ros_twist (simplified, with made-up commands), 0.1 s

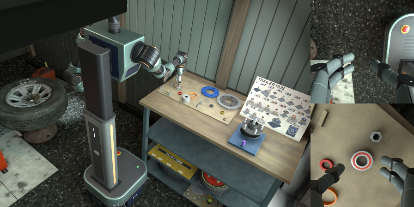R 608 -137 899, 0 0 -100, 79 62 0, 65, tips 0 -41 145, 12 41 147, -12 40 147. L 105 331 594, -2 12 -99, -8 -99 -12, 30, tips 0 24 145, 12 -23 147, -12 -23 147. Base. Camera -915 -989 2028, 64 45 -62, 61 -79 6

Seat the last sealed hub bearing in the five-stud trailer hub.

right_twist: {linear: {x: 0.000, y: 0.000, z: 0.000}, angular: {x: 0.00, y: 0.00, z: 0.00}}
right_gripper: {position: 0.058}
right_thumb: {thumb_x: 0.000, thumb_y: 0.050, thumb_z: 0.000}
right_index: {index_x: 0.000, index_y: -0.038, index_z: 0.000}
right_middle: {middle_x: 0.000, middle_y: -0.038, middle_z: 0.000}
left_twist: {linear: {x: 0.000, y: 0.000, z: 0.000}, angular: {x: 0.00, y: 0.00, z: 0.00}}
left_gripper: {position: 0.030}
left_thumb: {thumb_x: 0.000, thumb_y: 0.000, thumb_z: 0.000}
left_index: {index_x: 0.000, index_y: 0.000, index_z: 0.000}
left_middle: {middle_x: 0.000, middle_y: 0.000, middle_z: 0.000}
cmd_vel: {linear: {x: 0.000, y: 0.000}, angular: {z: 0.00}}
